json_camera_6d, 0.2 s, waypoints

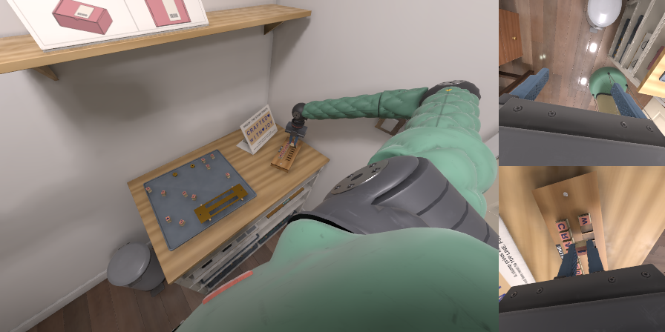R 262 -143 1039, 0 65 76, 87 37 -32, 18. L -686 344 359, 0 65 76, 78 -47 41, 110. Base. Head -38 49. Camera 783, 0 -65 -76
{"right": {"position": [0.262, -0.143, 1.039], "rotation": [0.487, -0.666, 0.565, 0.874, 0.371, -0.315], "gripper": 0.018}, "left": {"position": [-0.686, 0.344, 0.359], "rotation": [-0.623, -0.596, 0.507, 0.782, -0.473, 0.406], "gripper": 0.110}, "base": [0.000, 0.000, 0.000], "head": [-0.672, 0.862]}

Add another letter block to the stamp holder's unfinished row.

{"right": {"position": [0.282, -0.145, 1.048], "rotation": [0.483, -0.665, 0.569, 0.876, 0.369, -0.312], "gripper": 0.009}, "left": {"position": [-0.686, 0.344, 0.359], "rotation": [-0.623, -0.596, 0.506, 0.782, -0.474, 0.405], "gripper": 0.110}, "base": [0.000, 0.000, 0.000], "head": [-0.670, 0.862]}
